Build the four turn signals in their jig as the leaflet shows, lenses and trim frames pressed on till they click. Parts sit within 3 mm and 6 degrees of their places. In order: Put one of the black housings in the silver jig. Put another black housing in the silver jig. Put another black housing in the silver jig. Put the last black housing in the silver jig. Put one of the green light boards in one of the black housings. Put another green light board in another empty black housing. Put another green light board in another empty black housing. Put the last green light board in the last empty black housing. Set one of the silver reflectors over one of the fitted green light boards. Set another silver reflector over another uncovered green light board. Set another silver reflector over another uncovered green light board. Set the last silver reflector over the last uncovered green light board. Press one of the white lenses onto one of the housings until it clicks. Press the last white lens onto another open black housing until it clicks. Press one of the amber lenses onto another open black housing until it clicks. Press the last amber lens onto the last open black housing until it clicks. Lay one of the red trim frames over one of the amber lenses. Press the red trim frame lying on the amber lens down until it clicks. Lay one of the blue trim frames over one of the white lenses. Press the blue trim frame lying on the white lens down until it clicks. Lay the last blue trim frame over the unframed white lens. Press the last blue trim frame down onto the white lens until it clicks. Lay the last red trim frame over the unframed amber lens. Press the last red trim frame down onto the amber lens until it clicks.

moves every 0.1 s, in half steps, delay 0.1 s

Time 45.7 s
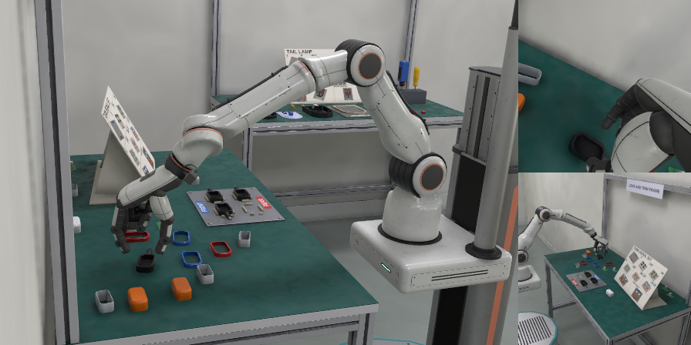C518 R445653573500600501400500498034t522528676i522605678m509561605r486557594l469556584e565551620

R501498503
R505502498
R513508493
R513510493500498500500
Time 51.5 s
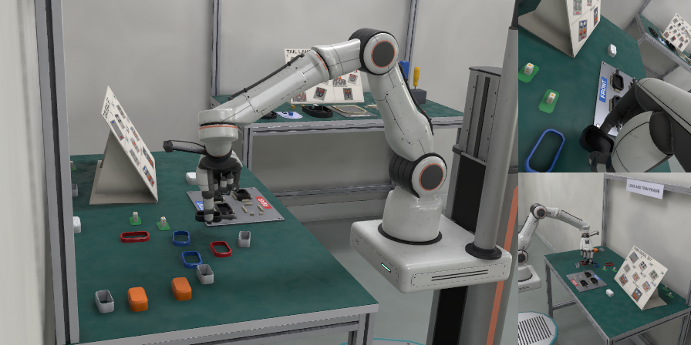C518 R479649621499600499499501600020t521538676i522594678m509564589r485561580l469559572e573545626

R528500543499538497500
R527498542499536497500
R528498541501536498500
R528498541501536498500
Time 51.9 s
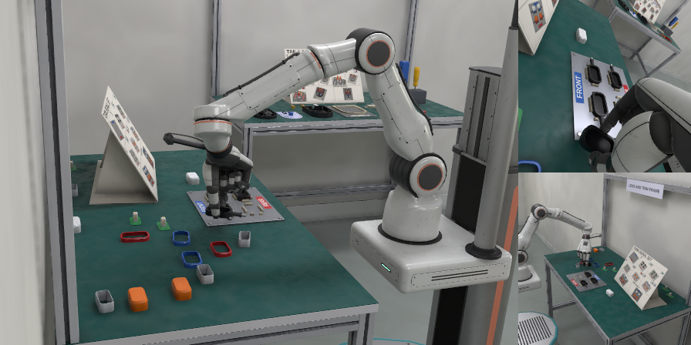C518 R484649631499600499527501596020t521538676i522594678m509564589r485561580l469559572e571545628

R528500543501538498500
R527500542501538498500
R528498541501536498500
R528498541500536500500
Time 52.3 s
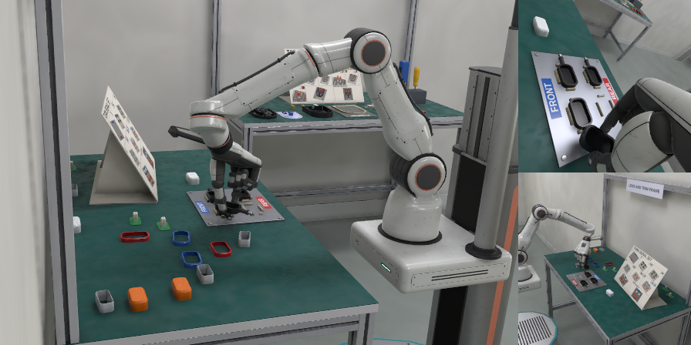C518 R490649639499600499553501585020t521538676i522594678m509564589r485561580l469559572e570545632

R529498542500536500500
R527498542501536498500
R528498541501536498500
R528500541500536500500
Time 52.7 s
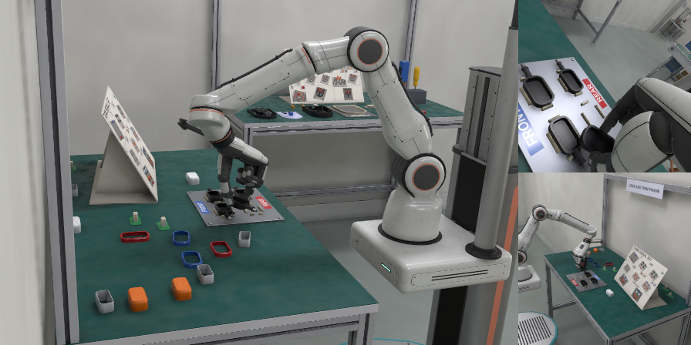C518 R496649649499600499574501567020t521538676i522594678m509564589r485561580l469559572e570545636

R528500541500536500500
R528500541499538497500
R528502541501536498500
R525510537500530500500
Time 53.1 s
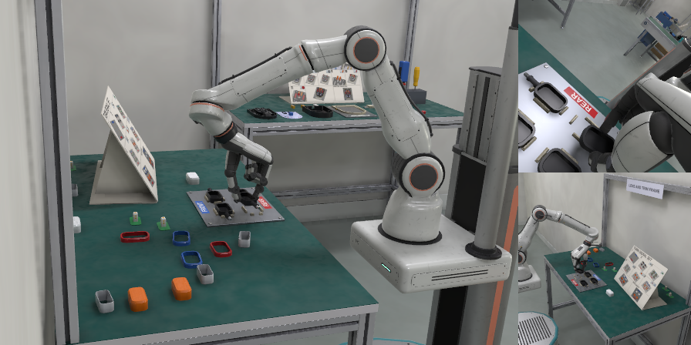C518 R501650657499600499590501544020t521538676i522594678m509564589r485561580l469559572e569545641

R522518531500520500500
R515518522501510498500
hold
R503500502500500500500
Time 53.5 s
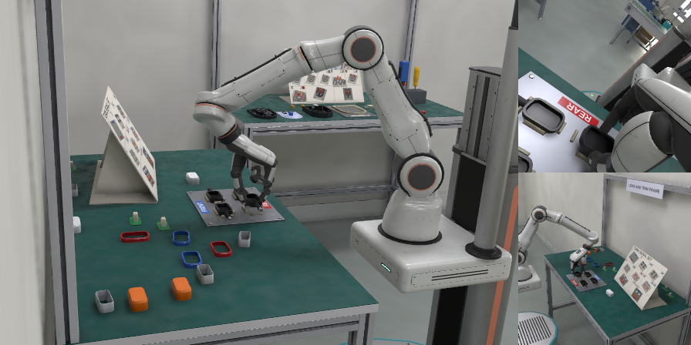C518 R505653663499600499595501532020t521538676i522594678m509564589r485561580l469559572e569545645

R503498499
hold
R500502500
R498508503497502501500
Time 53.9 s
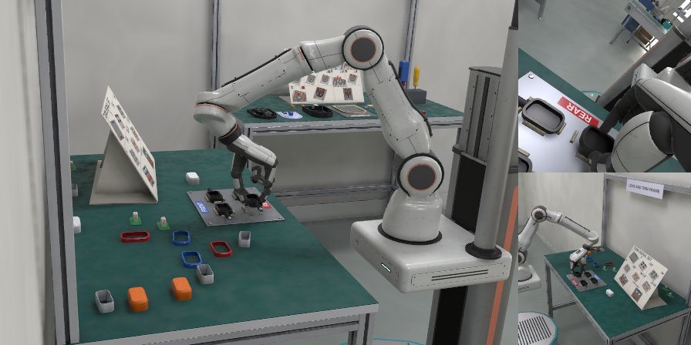C518 R505653663499600499595501532020t521538676i522594678m509564589r485561580l469559572e569545645

R500512504496502503500
R501512503
R502512501
R503514499
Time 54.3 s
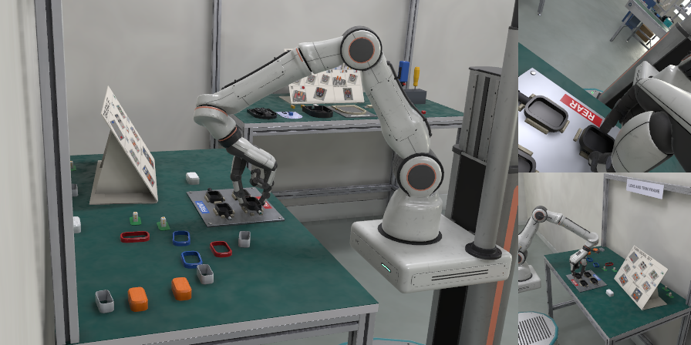C518 R505656664498600498595502531020t521538676i522594678m509564589r485561580l469559572e568545645

R502510501
R502504501
hold
hold
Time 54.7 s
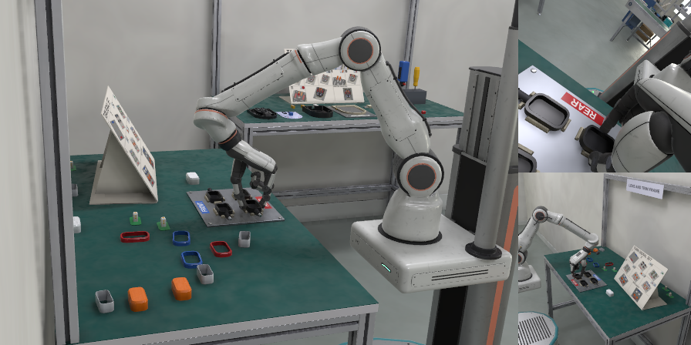C518 R505658664498600498595502531020t521538676i522594678m509564589r485561580l469559572e568546645

Rt501511497i501489497
R500502500t500504499i500496499
Rt500499500i500501500
Rt500499500i500501500
Rt500499500i500502500
Rt500498500i500503500
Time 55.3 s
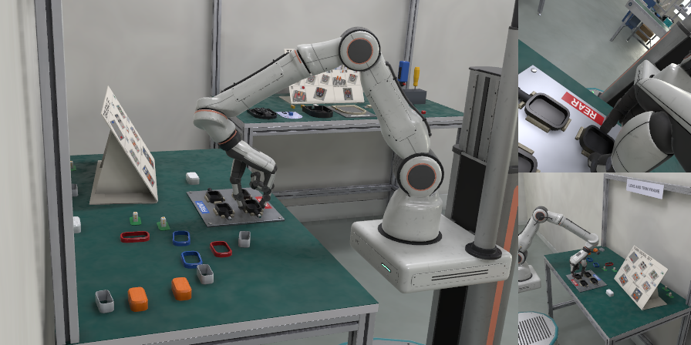C518 R505658664498600498595502531023t521536677i521595678m509564589r485561580l469559572e567546645

R502498501t500495500i500506500m500499503r500499502l500499502
R502492501i500507500m500499508r500500505
R498474499500496500500m500499508r500497508l501497507
R490458497500490500500i500501500m500500509r500499505l501498505
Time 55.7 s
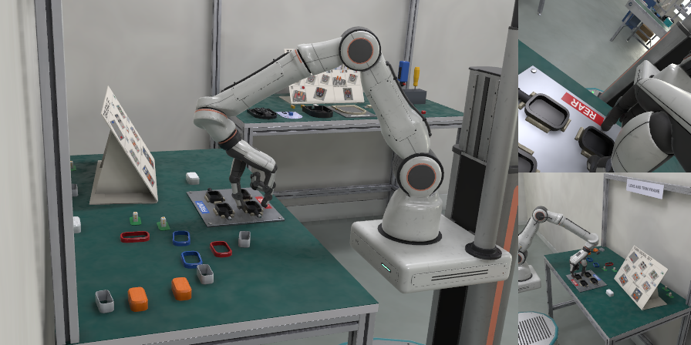C518 R505657664498600498595502531030t521532677i521602678m509563595r485560583l469558574e568546645

R474460490500480500500m500499508r500500503l502497505
R454474484500470500500m500498505r500500503l501498504
R443488480502466501500m500500503
R439494478502466501500m500500502r500500503l500500502
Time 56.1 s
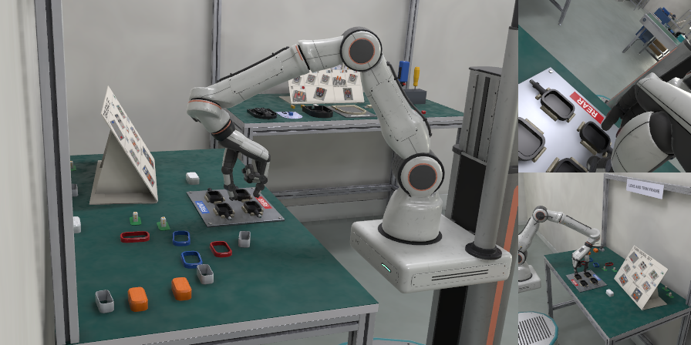C518 R497650661499600497588502547030t521531677i521603678m509561604r486559589l470554581e568546643

R441498479502466501500r500500502l500501502
R441500479502464501500r500499502
R443500480500466500500l501501502
R441498479499466502500r500499501
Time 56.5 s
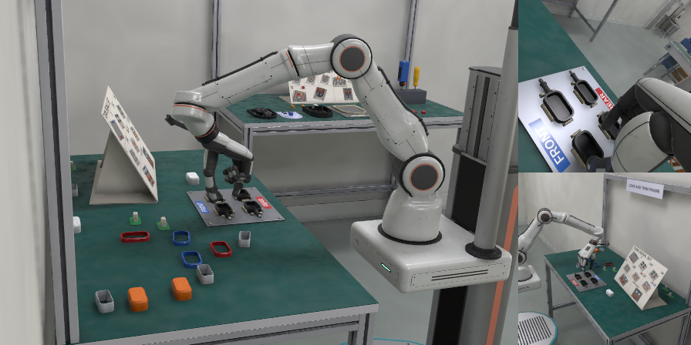C518 R484649656500600498573501569030t521531677i521603678m509561605r486558592l469555584e561550639

R441498479501466503500r500499501
R441498479501464503500
R440500480501464503500
R440500480501466503500
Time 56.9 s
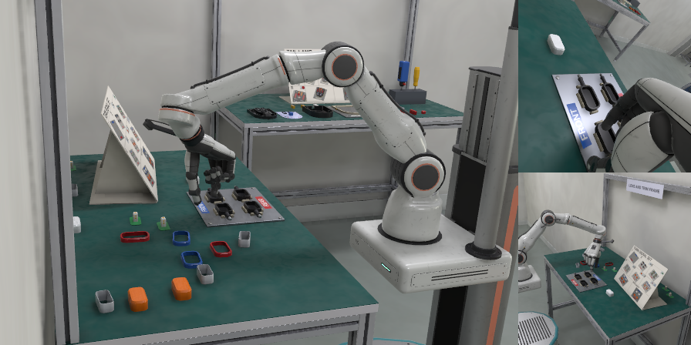C518 R471649651501600499553501585030t521531677i521603678m509561605r486557593l470555585e556555636

R439500478501466503500
R439498478499464502500
R442498481499466502500
R440498480500466504500
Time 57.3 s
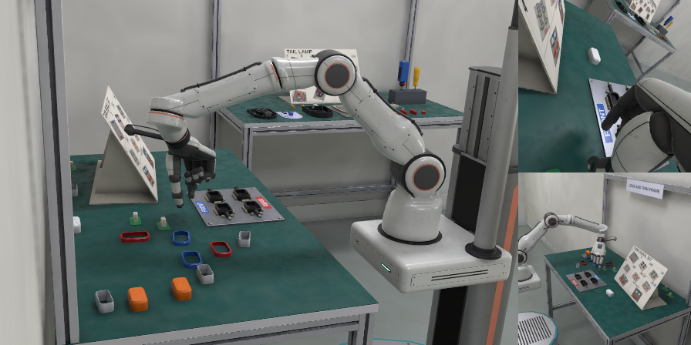C518 R458649647502600499529500596030t521531677i521603678m509561605r486557593l470555585e551559632

R439498478500464504500
R441498479501464503500
R440498480501466503500
R440500480498466503500
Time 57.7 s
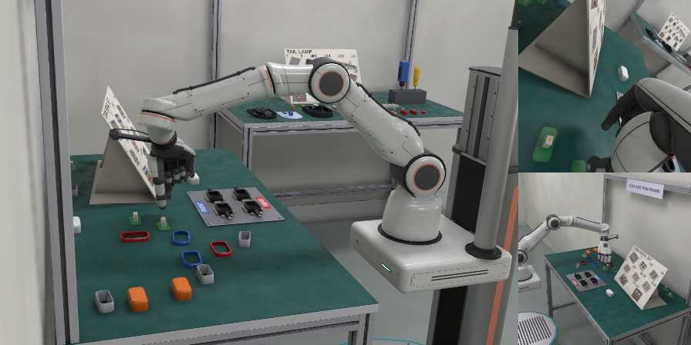C518 R444649642502600500503500600030t521531677i521603678m509561605r486557593l470555585e547564630

R440498480498466503500
R441498479500466504500
R449502481500474504500
R462506486498482503500
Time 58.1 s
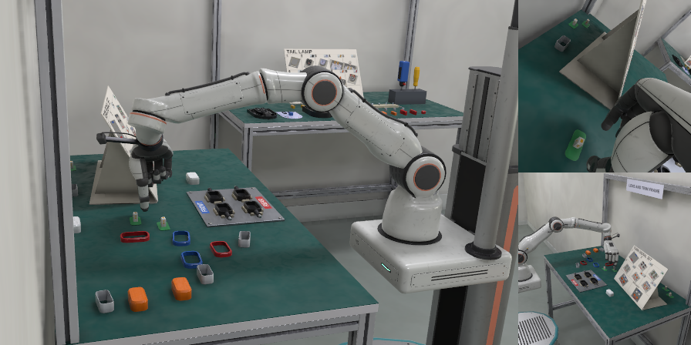C518 R431649637501600501478500598030t521531677i521603678m509561605r486557593l470555585e543569628

R479504493
hold
hold
hold
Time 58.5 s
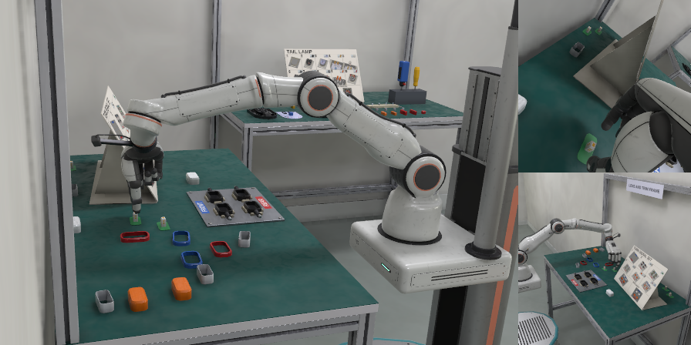C518 R427650636500600500473500596030t521531677i521603678m509561605r486557593l470555585e541572628

R503510504t501503500i500498500
R503522504t501504500i500496500
R503536504500502500500
R502538501i500499500
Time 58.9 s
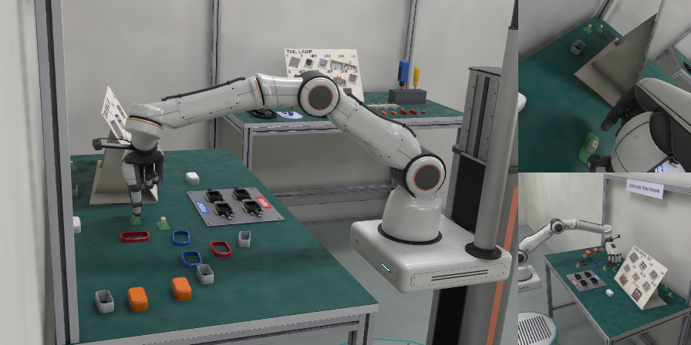C518 R427654636500600500473500596026t521534676i521600678m509561605r486557593l470555585e541572628

R503526499t500506499i500495499m500500498r500500498l500500498
Rt500501500i500499500m500501500r500500501l500500499
Rt500505499i500495499m500500499r500500499l500500499
Rt500497501i500501501m499500502r500500501l500500501
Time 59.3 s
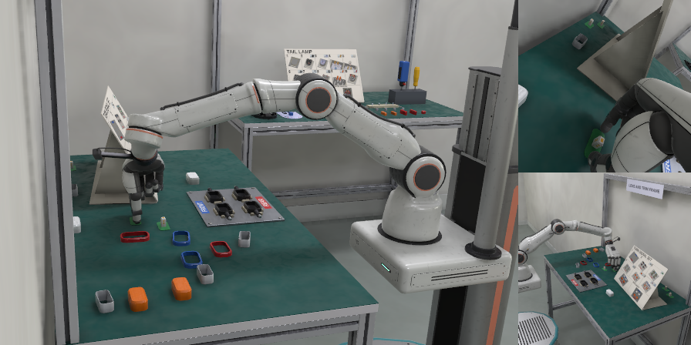C518 R428658636500600500474500597021t522537676i522598677m509562604r486557593l470555584e540574627

Rt500500501i500500501
Rt500502501i500498501
Rt500505500i500495500
Rt500506500i500494500
Rt500505500i500494500
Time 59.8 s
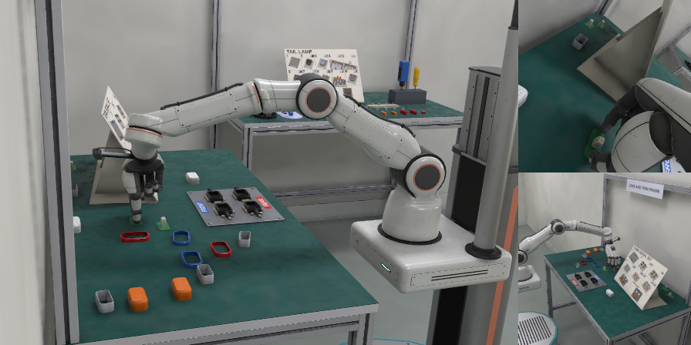C518 R428658636500600500474500597016t522541677i522595678m508561605r486557594l469555585e540574627

R502498501t500505500i500494500
Rt500505500i500493500
Rt499505500i500493500
Rt499505500i500493500
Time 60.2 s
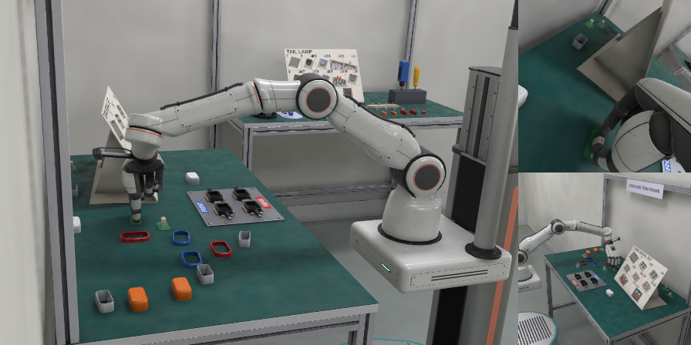C518 R428658636500600500474500597006t522547677i522587679m508561606r486557594l469555585e540574628

Rt500505500i501493500
Rt500505500
Rt501505498i501494498m500500499l501500499
Rt501509497i501490496m501500496r500501496l501501497
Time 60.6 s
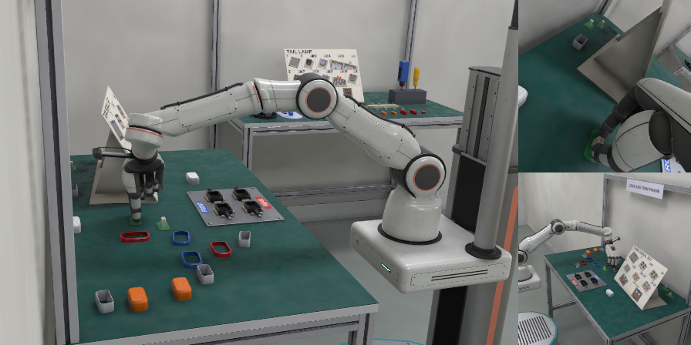C518 R428658636500600500474500597000t521550678i523582680m508561606r486557594l469555585e540573628

Rt501513495i502486494m501499495r500500496l501501496
R502494501i502487496m500500495r500500496l501501496
R505480503i502488496m500500495r500500496l501501496
R513464505m500500495r500500496
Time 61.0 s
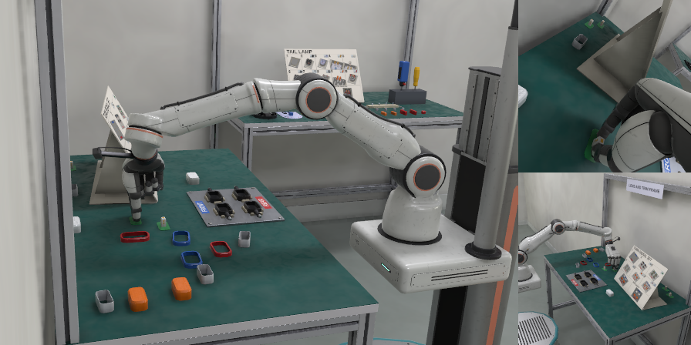C518 R428658636500600500474500597000t521551676i523581678m509561600r486557589l470557580e540573628

R539458512m500500496r500501496l500501497
R567464524500498500500m500500496r500501496l500501497
R586478530m500500496r500501496l500501497
R598490534500498500500m500500496r500501496l500501497
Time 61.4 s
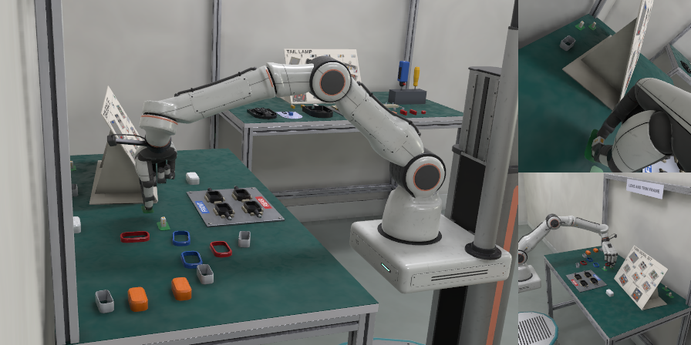C518 R438650640499600500473500596000t521551676i523581678m509562594r486558584l470558575e548563630

R600496535m500501496l500501497
R601498536501498498500r499502498
R601498536t502512497m500502498
R601498536
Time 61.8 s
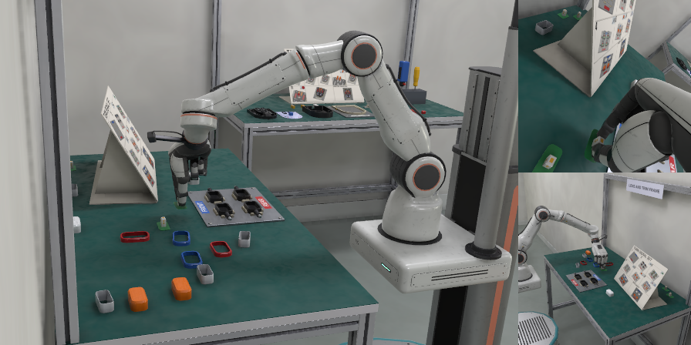C518 R459650648499600500471500596000t521551676i523581678m509563590r486560580l469559572e566547634

R598498534499498497500
R600500535
R600498535
R598498534501500498500
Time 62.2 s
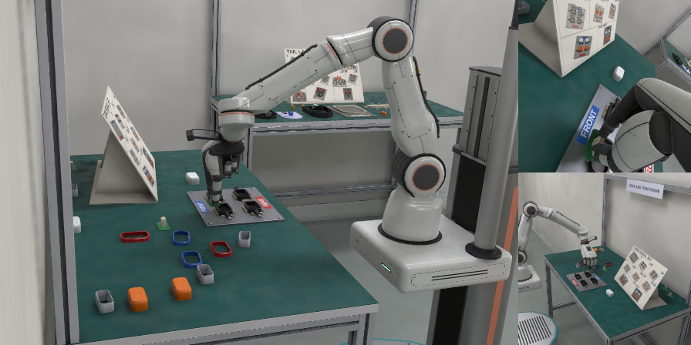C518 R481650655499600499470500595000t521551677i523581678m509564589r486560580l469559572e584538639

R594498532501498498500
R590498532
R569500525
R549504516
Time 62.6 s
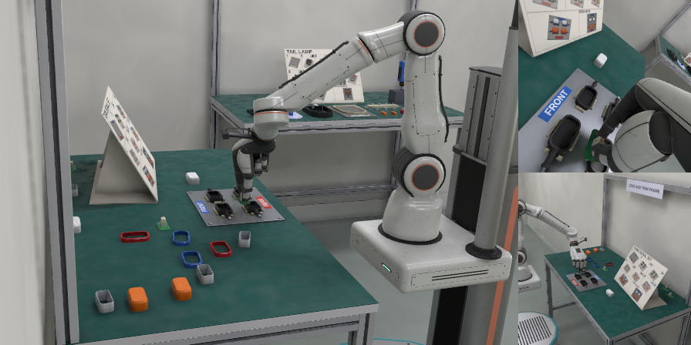C518 R500650662498600499469500595000t521551677i523581678m509564589r486560580l469559572e603534642

R523504508
hold
hold
hold
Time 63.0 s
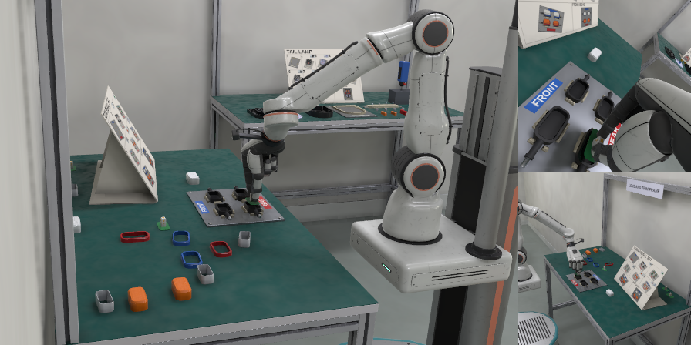C518 R505651664499600500469500595000t521551677i523581678m509564589r486560580l469559572e609534642

hold
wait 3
R501500498
hold
hold
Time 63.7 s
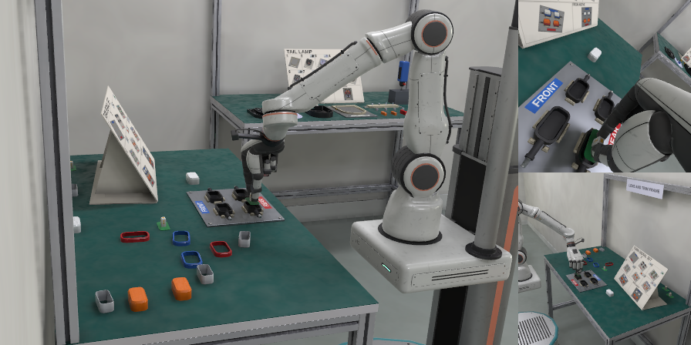C518 R505651664499600500469500595000t521551677i523581678m509564589r486560580l469559572e608534642

hold
R501506503500504500500
R502512505500510500500t503513496r500501499
R503516504
R502516501
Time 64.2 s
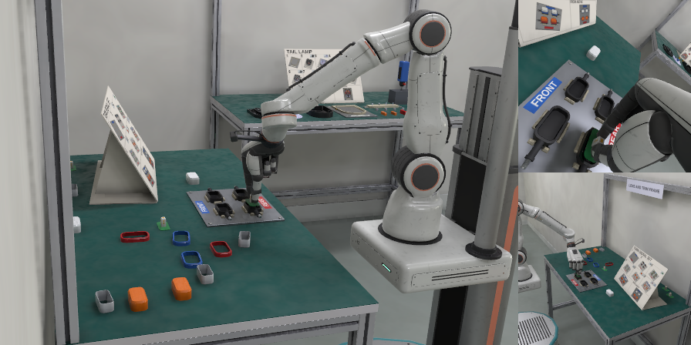C518 R505652664499600500472500596000t521551677i523581678m509564589r486560580l469559572e606534642

R502516501
R500516500
R500510500
hold
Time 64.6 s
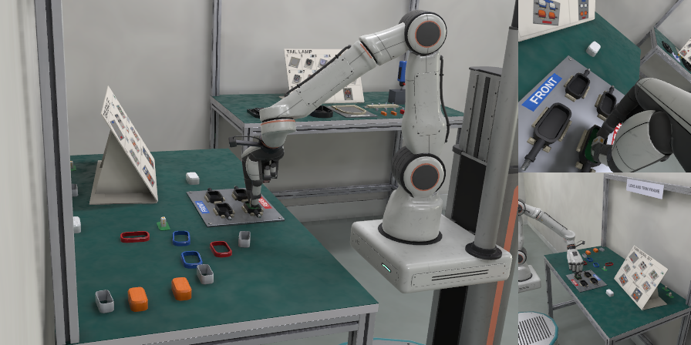C518 R505656664500600500473500596000t522551677i523581678m509564589r486561579l469559572e604534642

hold
Rt501509497i501491497
R500500500t500503499i500497499
Rt500499500i500501500
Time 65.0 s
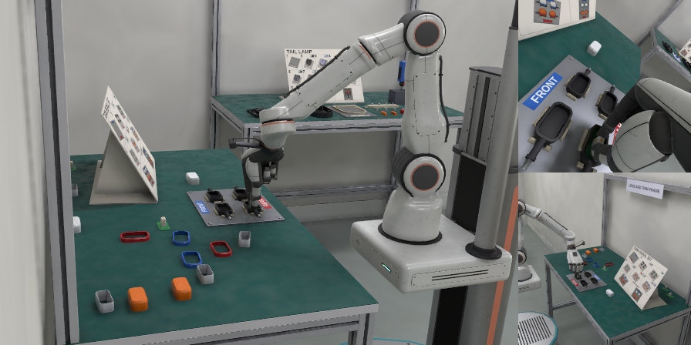C518 R505656664500600500473500596000t522551677i523581678m509564589r486561579l469559572e604534642

Rt500499500i500501500
R502500501t500499500i500502500
Rt501498500i500502500
R502496501t500495500i499506500m500499502r500499502l500499502
R498490499t500490500i499511500m500501505r500496504
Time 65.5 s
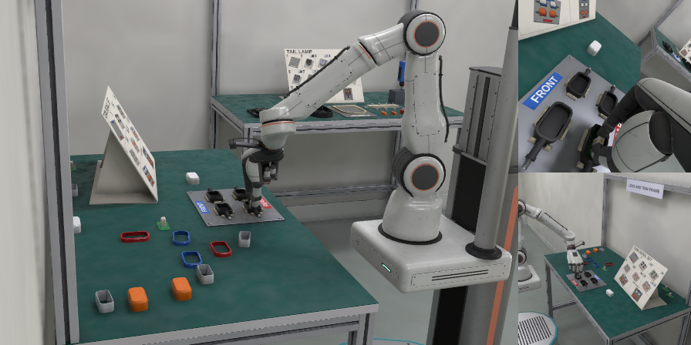C518 R505656664500600500473500596004t521548677i523583678m509564589r486561579l469559572e603534642

R493474496t500488500i499513500m500500507r500498508l501497507
R481462489m500496508r500499506l501498505
R452468471500498500500m499498509r500500504l501497505
R422486454m499499507r500500503l501498504
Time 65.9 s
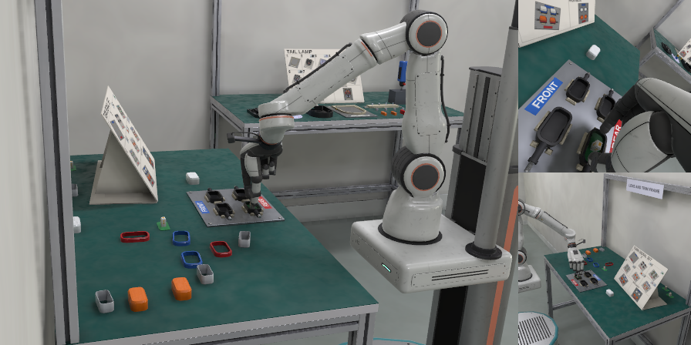C518 R503651663499600500473500596022t521536677i522597678m509563597r486558587l469556578e605534642

R407498446501496498500m500500503r500500503
R403500444m500500503r500500503l501500502
R405500445499496502500r500500503l500501502
R403500444499494502500r500500503
